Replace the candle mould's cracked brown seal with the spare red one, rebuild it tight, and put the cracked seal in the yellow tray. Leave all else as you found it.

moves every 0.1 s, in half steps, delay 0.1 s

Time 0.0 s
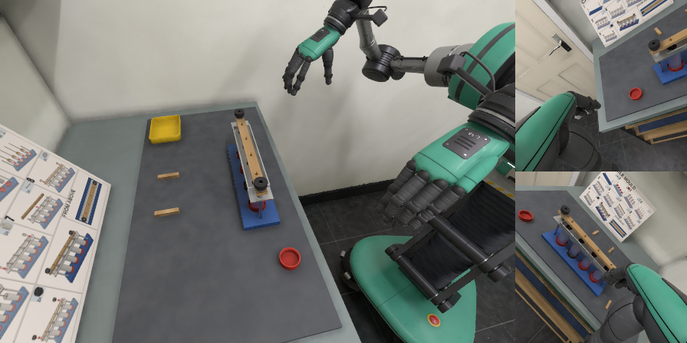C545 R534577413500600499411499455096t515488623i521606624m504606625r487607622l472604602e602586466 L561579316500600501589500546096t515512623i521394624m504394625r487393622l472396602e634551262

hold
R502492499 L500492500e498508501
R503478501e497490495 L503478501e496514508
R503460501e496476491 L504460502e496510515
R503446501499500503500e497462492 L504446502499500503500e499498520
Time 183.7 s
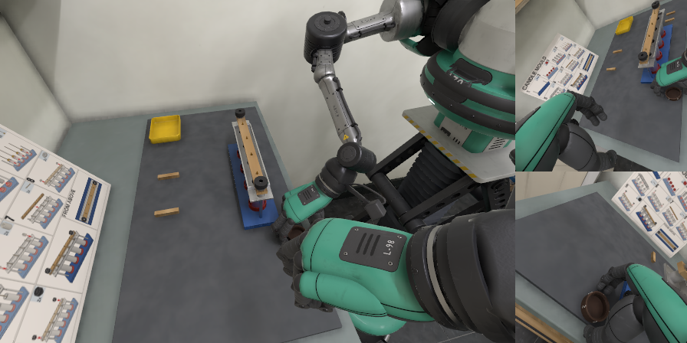C545 R521628330500600500404500471056t515511624i523582625m506583625r490540566l478539559e540551419 L519570278500600500583500445046t515484624i524423625m506423625r490460566l479461559e619536256

Rt499512500i500488500m500488500
Rt499510500i500489500m500488500
Rt500500499i500501500m501500500
Rt501503499i500501500m500501499r500500498l501500499
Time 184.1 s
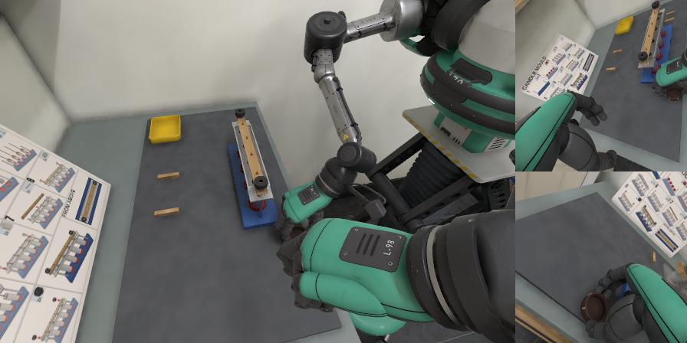C545 R521627330500600500404500471039t515518625i524572626m506572626r490540566l478539559e540551419 L519570278500600500583500445046t515484624i524423625m506423625r490460566l479461559e619536256

R501498502t501504499r500500497l501500498
R500492500t501506500i500497500m500497500l501500497
R500478500m500496500r500501498
R500460500i499496499m500496499r500501498l500500498e495474503
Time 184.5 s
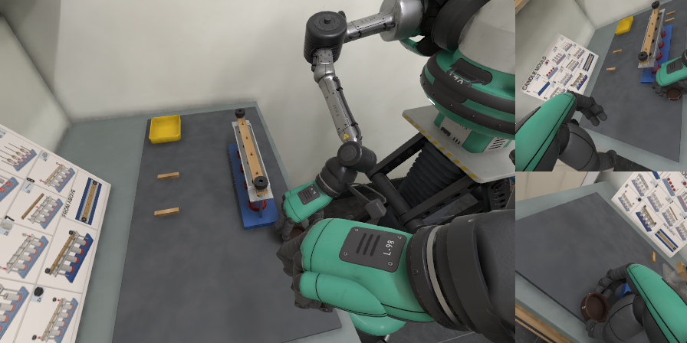C545 R521627330500600500404500471039t515519624i524574626m506574625r490540563l479540557e540551419 L519570278500600500583500445046t515484624i524423625m506423625r490460566l479461559e619536256

R500436500r500501498e494462509
R500412500e493452512
R500396500i500498500m500498500e494448513
R500390500e496446512
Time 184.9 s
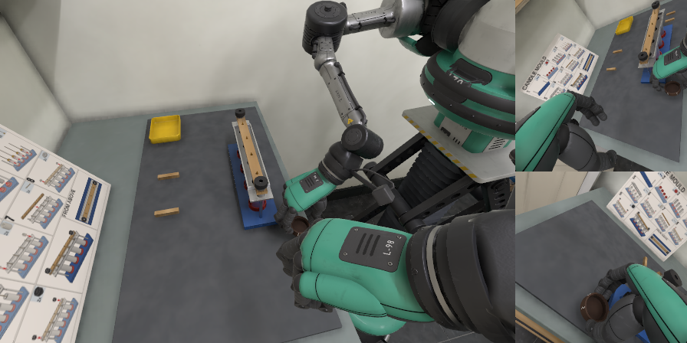C545 R521615330499600500404499471038t515519625i523573625m506572625r490541561l479540555e539545420 L519570278500600500583500445046t515484624i524423625m506423625r490460566l479461559e619536256

R498388504e497450514
R497390507e500448514
R491404523
R482424546
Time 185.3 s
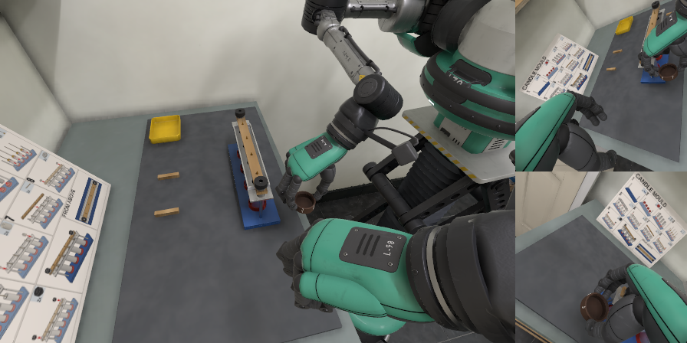C545 R521594331499600500404499471038t516519625i524573625m506572626r490541561l479540555e538534423 L519570278500600500583500445046t515484624i524423625m506423625r490460566l479461559e619536256

R470452573
R460470592
R450482598502504499500e504492596
R442490597502508499500e509492585
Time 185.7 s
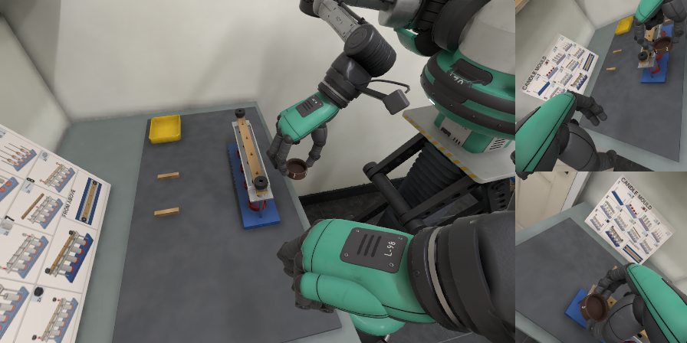C545 R516582343499600500404499471038t516519625i524573625m506572626r490541561l479540555e537530437 L519570278500600501583500445046t515484624i524423625m506423625r490460566l479461559e619536256

R434494592502512499500
R429498588500514500500
R425500586500516500500
R424502587502518499500
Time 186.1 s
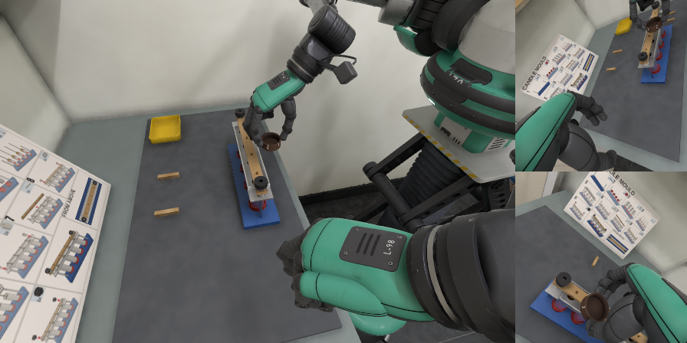C545 R503580362500600500402500478038t516519625i524573625m506572626r490541561l479540555e540529453 L519570278500600500584500445046t515484624i524423625m506423625r490460566l479461559e619536256

R424502587502516499500e516504549
R424500587500516500500e516498542
R424498587501516502500
R425498586501516502500
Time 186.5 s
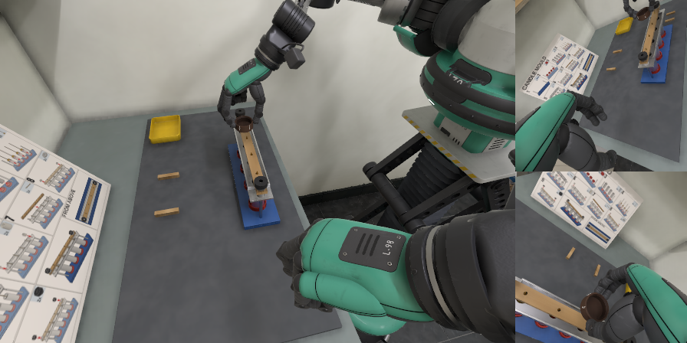C545 R488581380500600500401500489038t516519625i524573625m506572626r490541561l479540555e543531463 L519570278500600500583500445046t515484624i524423625m506423625r490460566l479461559e619536256

R426502588500516500500
R425502586500516500500
R424502587500516500500e508500516
R425502586501516502500
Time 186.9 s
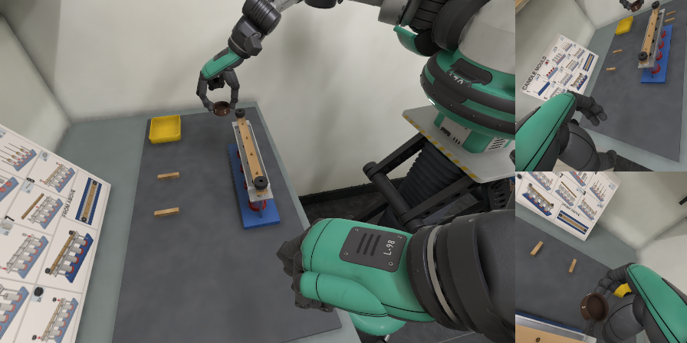C545 R473581397501600500400501500038t516519625i524573625m506572626r490541561l479540555e545532469 L519570278500600500584500445046t515484624i524423625m506423625r490460566l479461559e619536256

R430508583499516503500
R436522574501516502500
R442538568501514502500
R448552559500510500500
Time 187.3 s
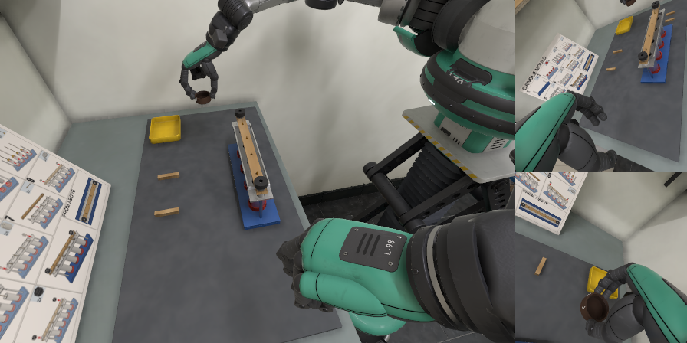C545 R459583414500600500401500511038t516519625i524573625m506572626r490541561l479540555e546534470 L519570278500600500583500445046t515484624i524423625m506423625r490460566l479461559e619536256

R451560557498510501500
R453562553501510502500
R455560552501510502500
R456558549501510502500
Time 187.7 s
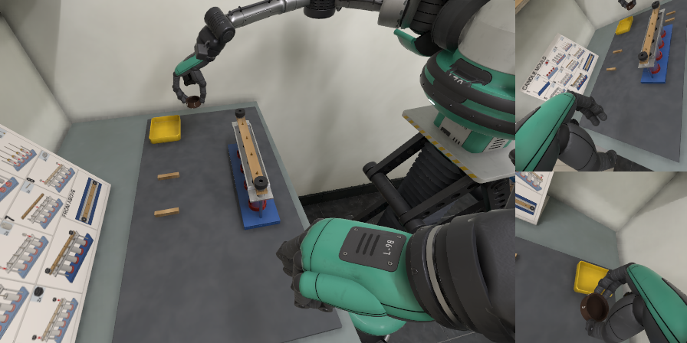C545 R448594426501600500402501518038t516519625i524573625m506572626r490541561l479540555e544539468 L519570278500600500583500445046t515484624i524423625m506423625r490460566l479461559e619536256

R463550542499508503500e489518476
R476536528499506503500
R486518514
R494508506500502500500
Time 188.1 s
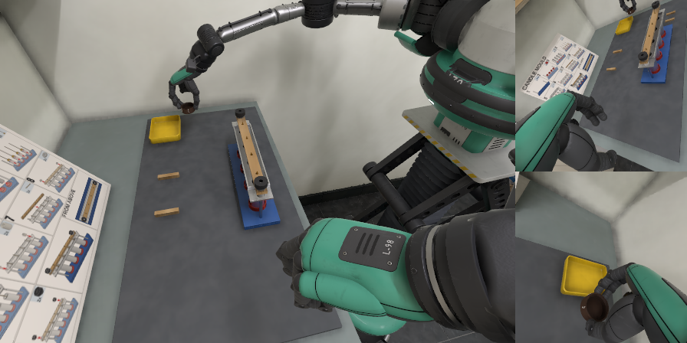C545 R441604435500600500403500524038t516519625i524573625m506572626r490541561l479540555e542543463 L519570278500600500584500445046t515484624i524423625m506423625r490460566l479461559e619536256

hold
hold
hold
hold
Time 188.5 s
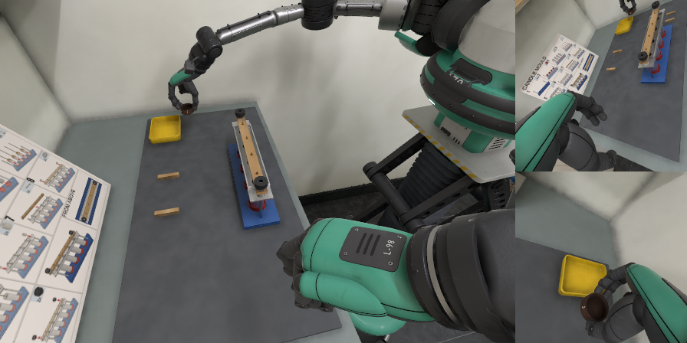C545 R440605435500600500403500525038t516519625i524573625m506572626r490541561l479540555e542544462 L519570278500600500584500445046t515484624i524423625m506423625r490460566l479461559e619536256

B501500500
B505499500
B513497499
B521495498
B529494498
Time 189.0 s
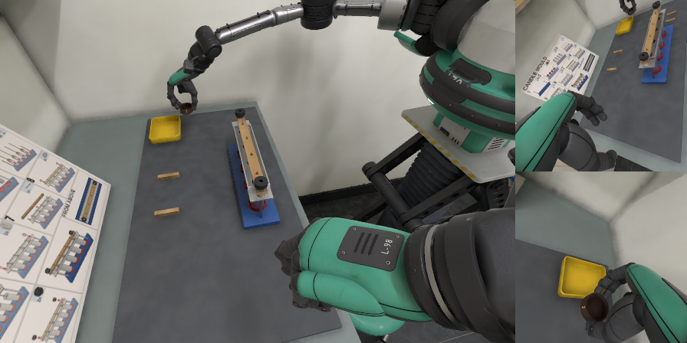C545 R439605435500600500403500525038t516519625i524573625m506572626r490541561l479540555e540544462 L518569278500600500583500445046t515484624i524423625m506423625r490460566l479461559e617536256

B533494498
B535493498
B532494498
B527495498
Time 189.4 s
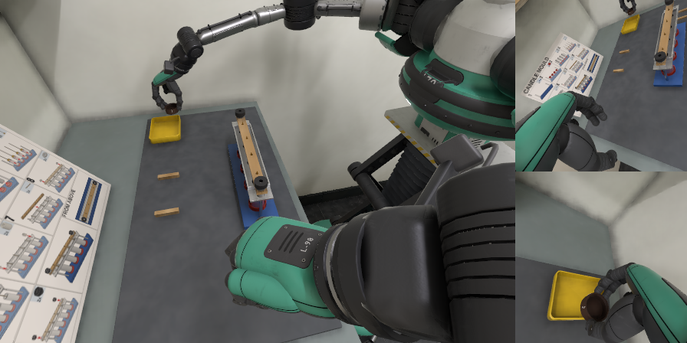C545 R425606437500600500403500525038t516519625i524573625m506572626r490541561l479540555e528544463 L503570279501600500583500444046t515484624i524423625m506423625r490460566l479461559e603536256

B520496499
B511497499
hold
hold
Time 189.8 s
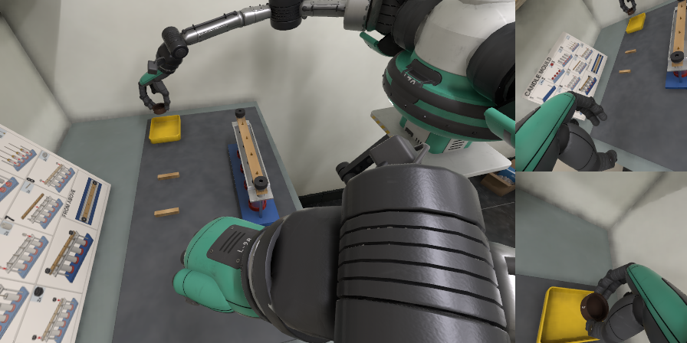C545 R417606437500600500403500526038t516519625i524573625m506572626r490541561l479540555e519544463 L494570279501600500583500444046t515484624i524423625m506423625r490460566l479461559e594536256

hold
hold
hold
hold
